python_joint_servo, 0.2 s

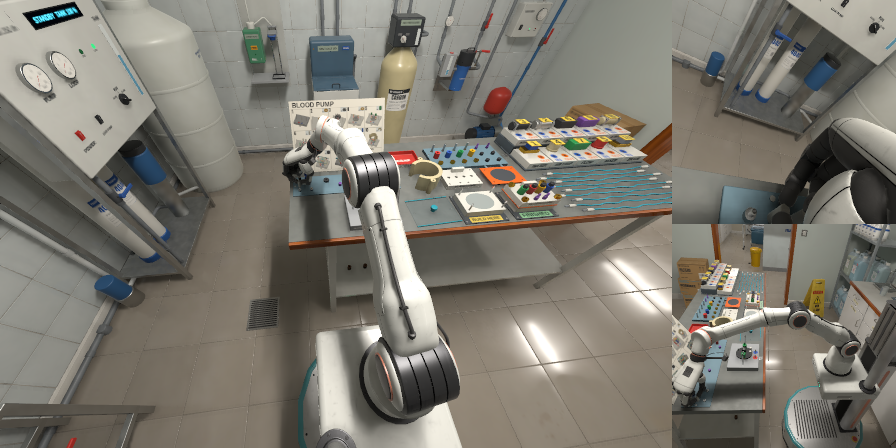R joints -8 53 57 21 63 -92, 802 221 20, 1 0 -100, 44 90 0, 0, tips 25 51 154, 26 80 157, 9 62 99, -14 57 89, -30 57 80. Torso joints 459. Base. Camera 19 148 671, 63 -7 -77, -11 -99 0
arm.servo_j([-0.131, 0.916, 0.998, 0.368, 1.099, -1.606])
arm.gripper.move(0.000)
arm.move_thumb(0.025, 0.051, 0.154)
arm.move_index(0.026, 0.080, 0.157)
arm.move_middle(0.009, 0.062, 0.099)
arm.move_ring(-0.014, 0.057, 0.089)
arm.move_little(-0.030, 0.057, 0.080)
torso.move(0.459)
base.move(0.000, 0.000, 0.000)

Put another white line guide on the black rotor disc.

arm.move_thumb(0.025, 0.057, 0.152)
arm.move_index(0.027, 0.074, 0.154)
arm.move_middle(0.009, 0.062, 0.095)
arm.move_ring(-0.014, 0.058, 0.085)
arm.move_little(-0.030, 0.058, 0.077)
